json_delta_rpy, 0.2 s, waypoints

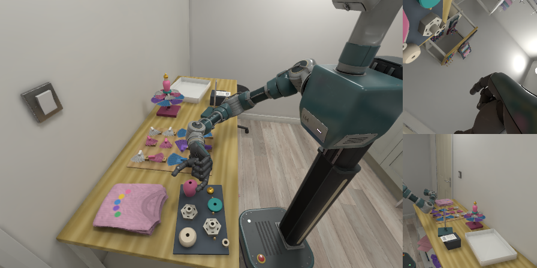R 531 124 196, 62 78 5, -78 62 -11, 48, tips 15 4 124, 15 90 125, 6 44 75, -10 40 66, -22 39 60. Base. Camera 534 480 634, -9 -80 -60, -99 10 2

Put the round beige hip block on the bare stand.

{"arm": {"position": {"x": 0.1, "y": 6.3, "z": -10.9}, "rotation": {"roll": 2.6, "pitch": 15.9, "yaw": -5.7}, "thumb": {"thumb_x": -0.1, "thumb_y": 0.0, "thumb_z": 0.0}, "index": {"index_x": 0.0, "index_y": -0.2, "index_z": 0.8}, "middle": {"middle_x": 0.5, "middle_y": 0.0, "middle_z": -0.1}, "ring": {"ring_x": -0.2, "ring_y": -0.6, "ring_z": 0.1}, "little": {"little_x": 0.7, "little_y": -0.1, "little_z": 0.3}}, "base": {"forward": -0.3, "left": -0.2, "turn_left": 0.0}}
